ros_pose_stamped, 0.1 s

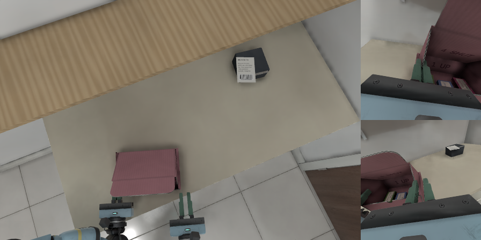R 496 -134 157, 97 3 -23, 4 -100 3, 14. L 555 108 102, 100 1 -7, 1 -100 1, 2. Base. Camera 538 -114 1069, 24 -2 -97, -4 -100 1
right_pose: {position: {x: 0.4964, y: -0.1345, z: 0.1574}, orientation: {x: -0.784, y: -0.024, z: -0.620, w: 0.003}}
right_gripper: {position: 0.0141}
left_pose: {position: {x: 0.5549, y: 0.1076, z: 0.1019}, orientation: {x: -0.733, y: -0.006, z: -0.680, w: 0.002}}
left_gripper: {position: 0.0021}
base: {forward: 0.0000, left: 0.0000, turn_left: 0.000}

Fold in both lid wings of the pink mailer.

right_pose: {position: {x: 0.5016, y: -0.1483, z: 0.1793}, orientation: {x: -0.798, y: -0.136, z: -0.586, w: -0.040}}
right_gripper: {position: 0.0184}
left_pose: {position: {x: 0.5553, y: 0.1079, z: 0.1007}, orientation: {x: -0.734, y: -0.007, z: -0.679, w: 0.001}}
left_gripper: {position: 0.0000}
base: {forward: 0.0001, left: 0.0000, turn_left: 0.000}
